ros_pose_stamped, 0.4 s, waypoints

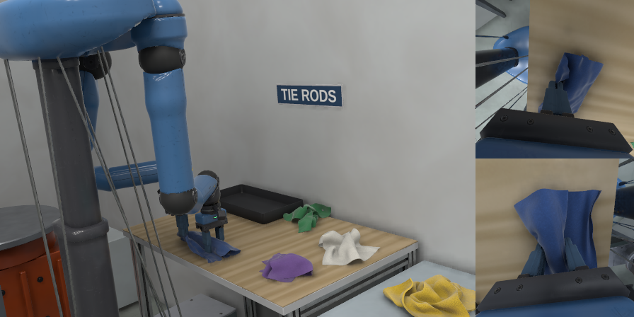R 310 -6 874, 0 0 -100, -100 1 0, 39. L 267 109 914, 0 0 -100, 100 -2 0, 2. Base. Camera -632 -1452 1544, 58 78 -22, 79 -61 -9
right_pose: {position: {x: 0.3102, y: -0.0065, z: 0.8744}, orientation: {x: -0.704, y: 0.710, z: -0.001, w: 0.000}}
right_gripper: {position: 0.0390}
left_pose: {position: {x: 0.2674, y: 0.1086, z: 0.9137}, orientation: {x: 0.713, y: 0.701, z: 0.001, w: 0.002}}
left_gripper: {position: 0.0021}
base: {forward: 0.0000, left: 0.0000, turn_left: 0.000}

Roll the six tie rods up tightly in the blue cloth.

right_pose: {position: {x: 0.3104, y: -0.0064, z: 0.8739}, orientation: {x: -0.705, y: 0.710, z: -0.001, w: 0.001}}
right_gripper: {position: 0.0347}
left_pose: {position: {x: 0.2560, y: 0.1065, z: 0.9217}, orientation: {x: 0.713, y: 0.701, z: 0.001, w: 0.002}}
left_gripper: {position: 0.0035}
